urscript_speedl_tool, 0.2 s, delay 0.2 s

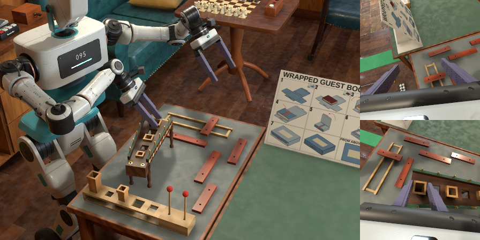R -104 1059 1543, 58 80 -14, -24 1 -97, 45. L 161 945 1712, 50 79 -35, -58 0 -82, 128. Base. Camera 1196, -1 57 82, 100 1 0

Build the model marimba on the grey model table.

speedl(in_tool([0.051, 0.149, -0.078, -0.07, 0.00, 0.07]), a=5) # right
rq_move(158) # right
speedl(in_tool([0.000, 0.000, 0.000, 0.00, 0.00, 0.00]), a=5) # left
rq_move(0) # left
set_base([0.000, 0.000, 0.00])
